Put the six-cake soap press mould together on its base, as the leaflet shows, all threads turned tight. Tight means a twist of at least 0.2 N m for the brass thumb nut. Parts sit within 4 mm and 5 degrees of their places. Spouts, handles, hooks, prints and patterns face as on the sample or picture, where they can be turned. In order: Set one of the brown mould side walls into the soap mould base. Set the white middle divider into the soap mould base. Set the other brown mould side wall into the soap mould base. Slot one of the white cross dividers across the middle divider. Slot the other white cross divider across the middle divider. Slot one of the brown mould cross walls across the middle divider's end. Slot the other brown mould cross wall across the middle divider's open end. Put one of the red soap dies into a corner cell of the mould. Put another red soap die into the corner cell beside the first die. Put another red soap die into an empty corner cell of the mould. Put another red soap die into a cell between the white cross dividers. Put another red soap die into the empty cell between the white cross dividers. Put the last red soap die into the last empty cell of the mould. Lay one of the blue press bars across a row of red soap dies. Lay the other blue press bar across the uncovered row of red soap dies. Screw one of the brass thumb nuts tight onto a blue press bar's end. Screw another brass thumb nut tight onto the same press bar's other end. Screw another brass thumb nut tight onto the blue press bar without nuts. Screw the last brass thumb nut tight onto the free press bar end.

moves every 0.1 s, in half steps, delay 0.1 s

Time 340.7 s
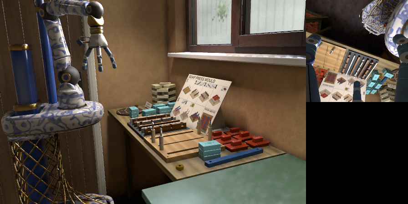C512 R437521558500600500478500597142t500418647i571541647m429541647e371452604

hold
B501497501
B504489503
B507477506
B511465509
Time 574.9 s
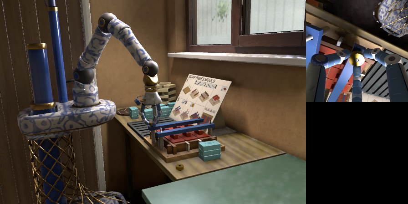C512 R495587550500600500468500595029t500478647i519511647m480512646e447470586

R501500502500502500500t500501499i499499499m500501500
R500500500500542500500t500506498i494497497m504498498
R500500500500582500500t500510497i490495495m508495496
R501500502500604500500e520502530
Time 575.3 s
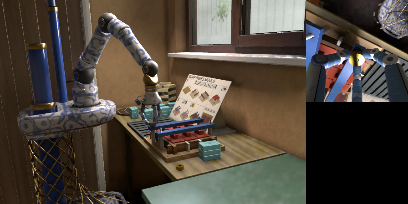C512 R495587550500600500484500599027t500479647i518510647m481511646e448470588

R501500502500608500500t500509497i489494495m509494496
R501500502500608500500t500510496i488493494m510493495
R500500500500608500500i487493494m511494495
R500500500500608500500
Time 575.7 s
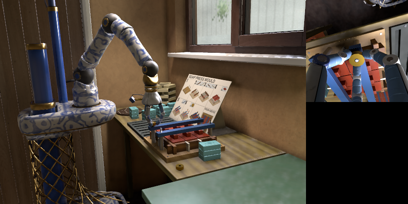C512 R495587550500600500558500581026t500479647i518510646m481510646e452471594

R500498500498610501500
R500500500498610501500m511493495
R500500500500608500500
R500498500500608500500e522510529
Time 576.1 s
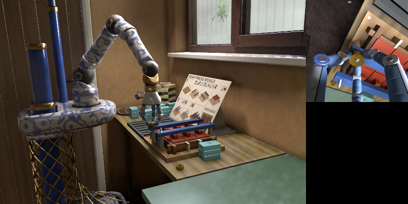C512 R495587551500600500599500516025t500479647i517510646m481511646e456472599

R500500500500608500500
R500500500500608500500
R500498500500608500500
R500500500498608501500
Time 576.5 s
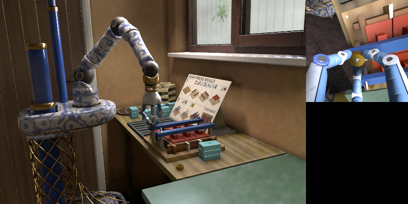C512 R496587551500600500581500441025t500479647i517510647m481511646e461475604

R500500500498608501500
R500498500500608500500e523518531
R499498498500608500500
R498500501500608500500
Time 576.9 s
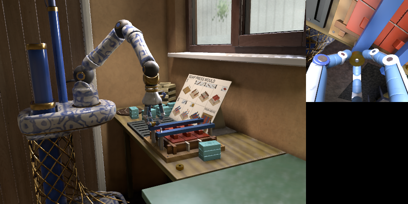C512 R496587551500600501516501401025t500480647i517510647m481511646e465479610

R498500501497608499500
R498498501498608501500
R498498501500608500500
R498500501500610500500e523530528
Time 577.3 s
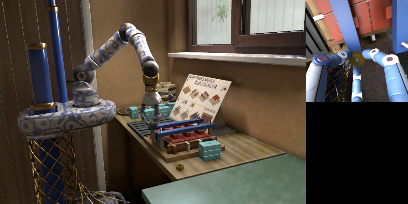C512 R496587550500600500441500419025t500480647i518510647m481511646e469483615

R498500501500608500500
R498500501498608501500
R498500501500608500500
R499500503500608500500
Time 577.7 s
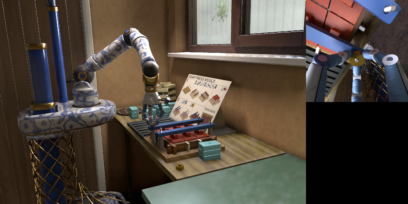C512 R496587550500600500401500485025t500480647i518510647m482511646e474489620

R498500501500608500500e518532522
R498500501500608500500
R500500500500608500500
R500500500500608500500
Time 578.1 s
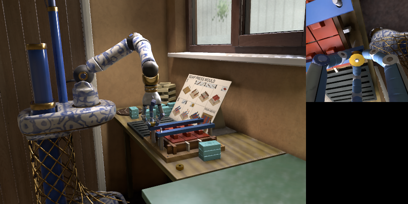C512 R496587550501600500419500559025t500479647i518510647m482511646e477495624

R501500502500602500500i488492494e515530517
R501500502500566500500
R500500500500526500500
hold
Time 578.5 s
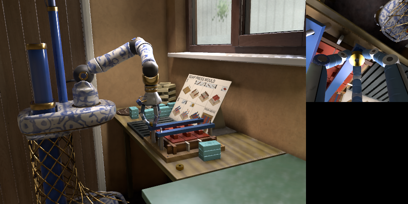C512 R496587550500600500466500594025t500479647i518510647m482511646e479499626

hold
R500498500500496500500t500508497i490494495m508495496
R500498500500494500500t500503499i497498499m503498499
R500500500500492500500t500499500i501500500m499500500
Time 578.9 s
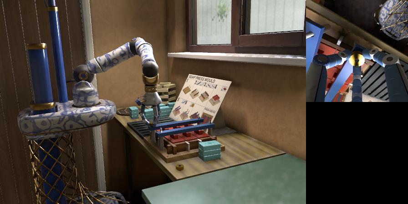C512 R496587550500600500465500593026t500479647i518510647m482511646e479499626

R501500502500484500500t500499500i501500500m499501500
R501500502500450500500t500498500i502501500m499501500
R500500500500414500500t500498500i502501500m498501500
R499498498500394500500t500494499i506503499m495503500e486474485
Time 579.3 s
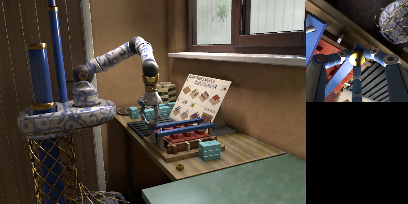C512 R496587551500600500442500581030t500477647i520511647m480512646e478496625

R500498500501388502500m496502500
R501500502500386500500t500497500i503502500
R500500500500386500500i501501500
R499498498500388500500e484472481
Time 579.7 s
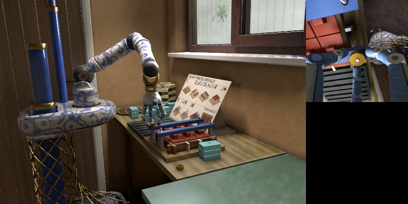C512 R496587551500600500401500514040t500472646i525514647m476514646e474490621

R500498500500388500500
R500500500500388500500
R498500501500388500500
R500498500500388500500
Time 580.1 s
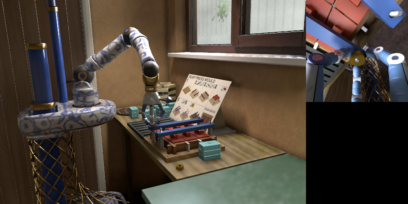C512 R496587551500600500422500438040t500472647i525514647m476514646e470484616

R500498500501388502500
R500500500501388502500e482480473
R499500498502388499500
R500500500502388499500
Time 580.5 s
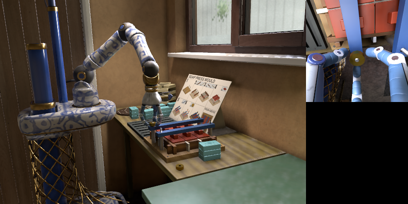C512 R496587551500600500491500400040t500472647i525514647m476514646e466479611

R500498500500388500500
R500498500500388500500e481486476
R500500500500388500500
R500500500500388500500
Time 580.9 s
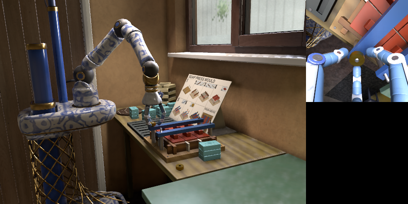C512 R496587551500600500567500426040t500472647i525514647m476514646e461475605

R500500500501388502500
R500500500501388502500
R500500500500390500500t500503500i498499500m502499500
R498498501502400499500t500505500i496498500m504498500
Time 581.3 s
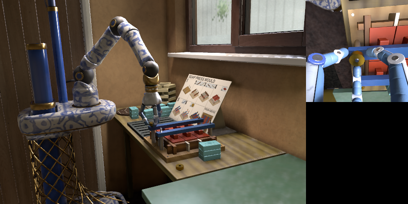C512 R496587550499600500600501498040t500472647i525514647m476514646e457473599

R498498501500416500500t500505500i496498500
R500500500500446500500t500505500i496498500m504498500
R500500500500474500500t500505500i496498500m504498500
R500500500500488500500t500505500i496498500m504498500
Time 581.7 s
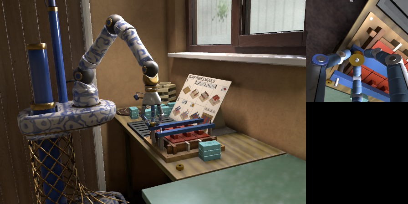C512 R495587550500600500588500547030t500478647i520512647m480512646e454471596

R500500500500500500500t500500499i496498500m499500500
R501500502500540500500t500503499i498499499m502498499
R501500502500584500500t500507497i493496497m508496497e520508526
R500500500500604500500t500511496i490494495m512493495
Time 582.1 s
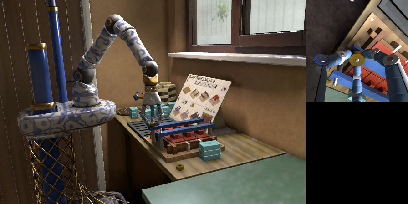C512 R495587551500600500595500533028t500479647i519511647m480511647e456472598

R502500499500608500500t500512495i488493494m513492494
R500500500500608500500
R500500500500608500500i488494494
R500500500500608500500
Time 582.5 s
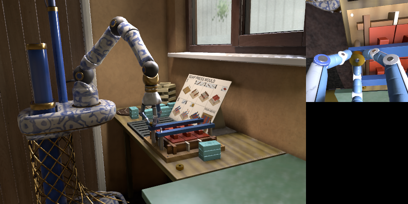C512 R495587551500600500590500456025t500480647i518510646m482511646e460474603

R500500500500608500500
R500500500500608500500e524518532
R500500500498608501500
R500500500498608501500
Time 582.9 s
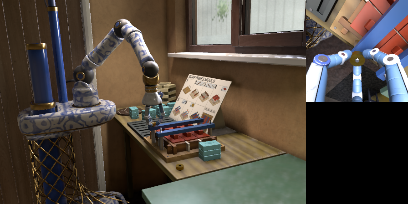C512 R496587551500600501533501406025t500480647i518510646m482511646e465478610

R500498500499602498500
R500500500499566498500
hold
hold
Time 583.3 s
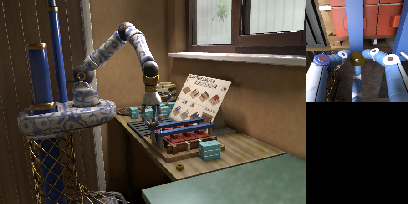C512 R496587551500600500475500403025t500480647i518510646m482511646e467481613

hold
R500498500500528500500t500516492i481490489m518487489
R498500501500558500500t500522488i474486483m525483482
R498500501500570500500i473485483m526483482
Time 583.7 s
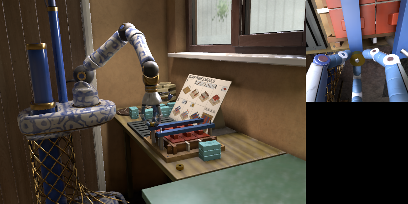C512 R496587551500600500462500407024t500481646i518510646m482511646e468482614

R498498501500572500500
R500498500500572500500i473486483e517522520
R500498500500570500500m524482483
R500498500500570500500t500520490i474489485m521482486
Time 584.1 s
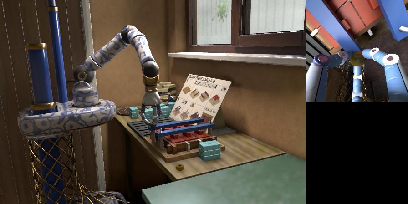C512 R496587551500600500421500438024t500481646i519509646m484512646e471486618

R499498498500570500500t500522488i471488482m523480483
R499498498498572501500i470489482
R499498498498568501500i470490482m521479483
R499498498500552500500i470490482
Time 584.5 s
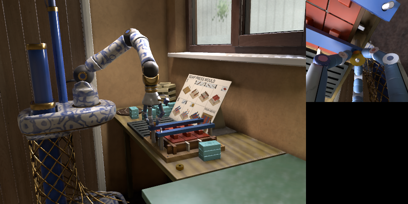C512 R496587551500600500401500484024t500481646i519508646m484512646e474489621

R499498498500536500500
R500498500500526500500
R500500500500498500500i469491482m521478483
hold
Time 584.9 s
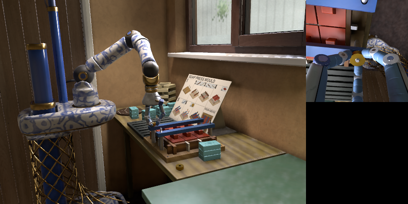C512 R496587551500600500400500507024t500481646i519508646m484513646e474490621

hold
hold
hold
R497498499500512500500
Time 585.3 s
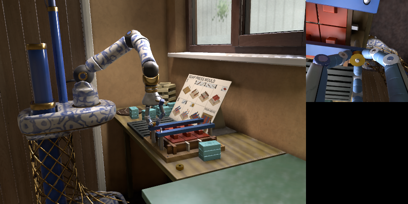C512 R496587551500600500400500502024t500481646i519509646m484512646e474490621

R497498499500522500500i469491482m521478483
R497498499500518500500
hold
Ri469492482m520477483
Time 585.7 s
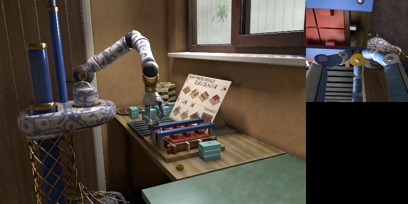C512 R496587551501600500401501511024t500481646i519509646m484512646e474490621

hold
Rt500517492i477491488m518485488
Rt500506498i491498497m506493497
Rt500499500i500501500m499500500
Rt500499500i500501500m499500500
Rt500499500i501502500m498500500
Rt500499499i501502499m498501499
Rt500498499i502503500m497501500
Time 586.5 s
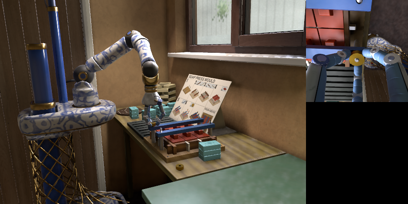C512 R495587551500600500401500512030t500477647i521510646m482513646e474490621

Rt500498499i502502500
Ri501501500m499500500
Rt500499500
R500498500500494500500i500501500m499500500
R500498500500458500500t500499500m498500500
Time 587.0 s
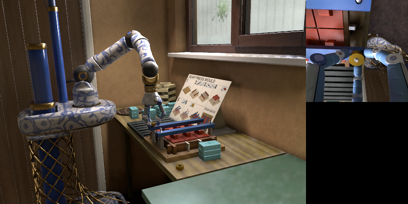C512 R495587550500600500401500512034t500475646i523511646m480514646e474490621

R500496500500420500500m498500501
R500494500501400502500i500501500
R500494500501398502500e483476482
R500496500500396500500m499499500
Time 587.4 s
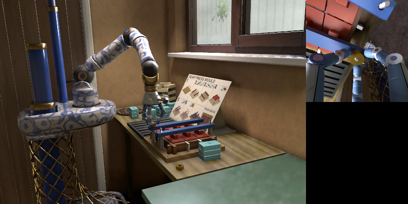C512 R495586551500600500410500456036t500474646i522512646m478514647e471485618

R500496500500396500500
R500494500500396500500
R500494500500398500500
R500494500502398499500e481480479
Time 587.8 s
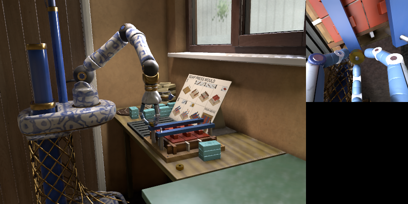C512 R496586551500600500464500407036t500474646i522513646m477513647e466479613

R500496500502396499500
R500496500501396502500
R500494500500396500500
R501494502500398500500
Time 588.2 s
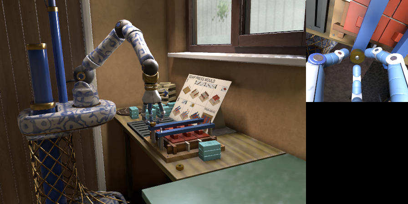C512 R495585551500600500537500407036t500474646i522513646m477513647e462475608

R500496500500404500500
R500498500500438500500
hold
hold
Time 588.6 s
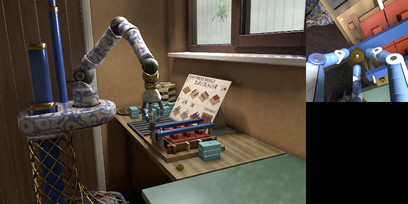C512 R495584551500600500581500441036t500474646i522513646m477513647e459473605

hold
R500488500
R500476500
R500462500
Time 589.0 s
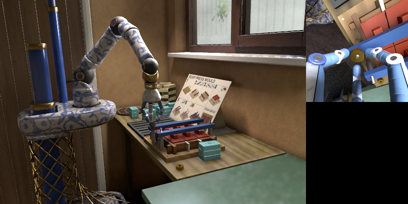C512 R496582551500600500580500441036t500474646i522513646m477513647e458472605

R500456500
R502462499
R500476500
R500490500
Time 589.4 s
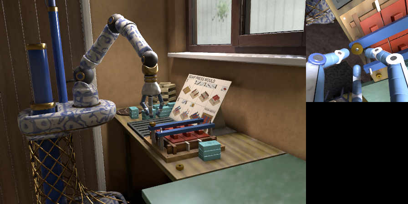C512 R496575550500600500580499441036t500474646i522513646m477513647e454469607

hold
R500500500
hold
hold
B500494500
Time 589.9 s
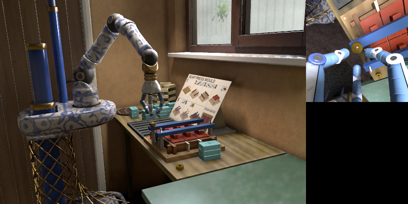C512 R495574551500600500580500440036t500474646i522513646m477513647e454469607

B500483500
B500470501
B500461501
B500455501
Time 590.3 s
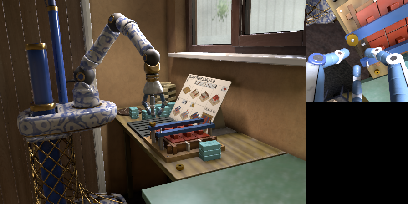C512 R499574541500600500580500441036t500474646i522513646m477513647e458469597

B500454500
B500456501
B500462501
B499471501
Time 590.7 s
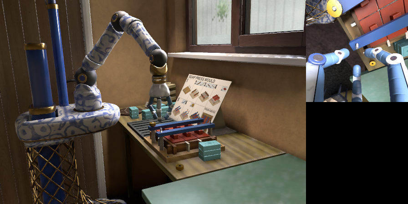C512 R506574524500600500581500441036t500474646i522513646m477513647e465469580

B499483500
hold
hold
hold
